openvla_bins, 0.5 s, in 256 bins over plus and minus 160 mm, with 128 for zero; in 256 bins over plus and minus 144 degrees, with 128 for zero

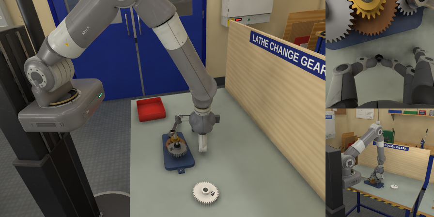R 163 149 912, 9 80 60, 9 -61 79, 9, tips 0 -19 158, 30 97 176, 0 13 161, -30 94 176. Base. Camera 619, -9 -86 -51

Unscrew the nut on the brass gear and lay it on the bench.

128 128 128 128 128 128 37 128 118 130 128 135 125 128 140 130 128 135 125 128 128 128
